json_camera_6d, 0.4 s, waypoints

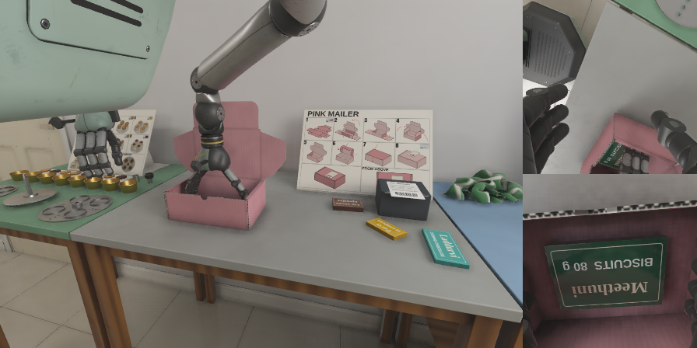R -127 64 746, 3 95 32, -96 -7 27, 126, tips 0 -86 138, 23 85 140, 0 85 140, -23 84 140. L -380 -23 650, 12 95 28, -9 -27 96, 85, tips 0 52 145, 23 -50 147, 0 -51 147, -23 -51 147. Base. Camera 1121, -2 -95 -31
{"right": {"position": [-0.127, 0.064, 0.746], "rotation": [-0.281, 0.312, -0.908, -0.959, -0.066, 0.275], "gripper": 0.126, "thumb": [0.000, -0.086, 0.138], "index": [0.023, 0.085, 0.140], "middle": [0.000, 0.085, 0.140], "ring": [-0.023, 0.084, 0.140]}, "left": {"position": [-0.380, -0.023, 0.650], "rotation": [-0.988, 0.142, -0.053, -0.091, -0.271, 0.958], "gripper": 0.085, "thumb": [0.000, 0.052, 0.145], "index": [0.023, -0.050, 0.147], "middle": [0.000, -0.051, 0.147], "ring": [-0.023, -0.051, 0.147]}, "base": [0.000, 0.000, 0.000]}

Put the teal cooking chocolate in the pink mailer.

{"right": {"position": [-0.127, 0.043, 0.738], "rotation": [-0.289, 0.307, -0.907, -0.957, -0.069, 0.282], "gripper": 0.126, "thumb": [0.000, -0.088, 0.136], "index": [0.023, 0.087, 0.138], "middle": [0.000, 0.087, 0.138], "ring": [-0.023, 0.087, 0.138]}, "left": {"position": [-0.380, -0.023, 0.650], "rotation": [-0.988, 0.142, -0.053, -0.091, -0.272, 0.958], "gripper": 0.085, "thumb": [0.000, 0.051, 0.145], "index": [0.023, -0.050, 0.147], "middle": [0.000, -0.050, 0.147], "ring": [-0.023, -0.050, 0.147]}, "base": [0.000, 0.000, 0.000]}
